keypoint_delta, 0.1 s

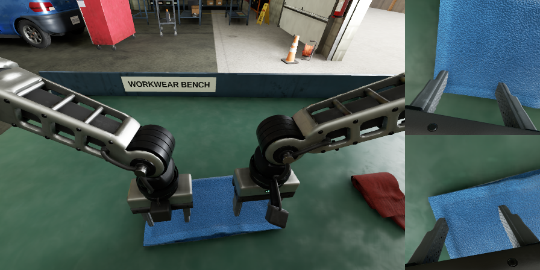R 119 396 195, 0 100 -3, -99 0 -10, 72. L -75 399 174, 1 100 -3, 99 0 11, 68. Base. Head 0 41. Camera 661, 0 66 75, 100 0 0

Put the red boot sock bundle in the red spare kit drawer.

R515476500505500505495500506 L506484500498501505498499505 E499501
